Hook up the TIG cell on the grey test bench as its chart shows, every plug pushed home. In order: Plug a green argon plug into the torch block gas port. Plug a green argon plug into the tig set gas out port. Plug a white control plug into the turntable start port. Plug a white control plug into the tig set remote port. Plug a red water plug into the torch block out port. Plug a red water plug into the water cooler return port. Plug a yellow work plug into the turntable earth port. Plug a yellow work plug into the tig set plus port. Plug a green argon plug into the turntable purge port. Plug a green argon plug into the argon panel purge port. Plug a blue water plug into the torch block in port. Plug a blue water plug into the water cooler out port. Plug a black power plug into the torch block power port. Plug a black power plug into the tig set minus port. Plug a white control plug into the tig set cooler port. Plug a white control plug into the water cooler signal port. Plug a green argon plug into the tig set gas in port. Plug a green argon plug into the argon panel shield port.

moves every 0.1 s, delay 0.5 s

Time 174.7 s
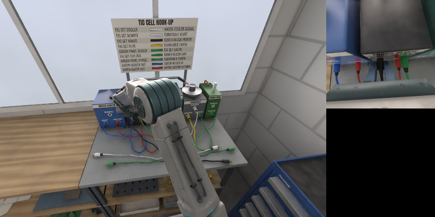C538 R453636410493586550599500514017e502548316 E489537

hold
hold
R500500503
hold
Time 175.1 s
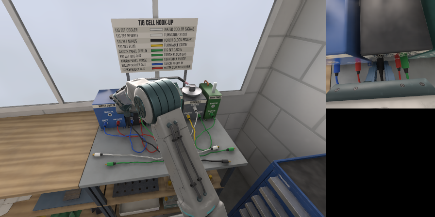C538 R453636410493587549599499514017e502548316 E489537

R500500500500500500500
hold
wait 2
R500500500500500500512
hold
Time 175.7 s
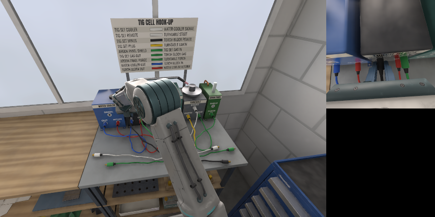C538 R453636409493586550599499514017e502548315 E489537

hold
hold
R501498499501500500497
R503488494502500501500
R506476485
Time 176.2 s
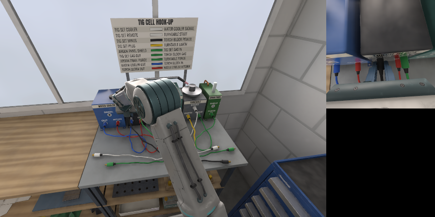C538 R453636409493586550599499514029e502548315 E489537

R517471473501503500500
R529475465500508500500
R544490463500515500500
R556505466499520500500
